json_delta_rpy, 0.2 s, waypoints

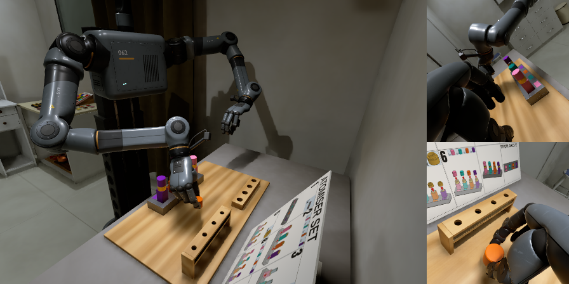R 575 -130 82, 25 24 -94, 54 -84 -7, 9, tips 15 29 123, 25 64 124, 6 45 64, -13 42 57. L 446 195 182, 5 -34 -94, -12 93 -34, 36, tips 17 -20 123, 26 -73 125, 6 -72 124, -13 -40 67. Camera 925 -482 493, -58 70 -40, 76 65 4

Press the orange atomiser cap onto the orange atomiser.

{"right": {"position": {"x": -27.0, "y": 2.6, "z": 22.2}, "rotation": {"roll": 0.0, "pitch": 0.0, "yaw": 21.2}, "grip": 0.00, "thumb": {"thumb_x": 7.0, "thumb_y": 26.0, "thumb_z": -9.2}, "index": {"index_x": -1.9, "index_y": -24.2, "index_z": -10.0}, "middle": {"middle_x": 0.0, "middle_y": 0.1, "middle_z": 0.0}, "ring": {"ring_x": 0.2, "ring_y": -0.7, "ring_z": 0.4}}, "left": {"position": {"x": -0.4, "y": -0.5, "z": 0.0}, "rotation": {"roll": 0.1, "pitch": 0.0, "yaw": 0.0}, "thumb": {"thumb_x": 0.1, "thumb_y": 0.0, "thumb_z": 0.0}, "index": {"index_x": -0.2, "index_y": 0.2, "index_z": 0.0}, "middle": {"middle_x": 0.0, "middle_y": 0.6, "middle_z": 0.1}, "ring": {"ring_x": -0.1, "ring_y": 0.0, "ring_z": 0.1}}}
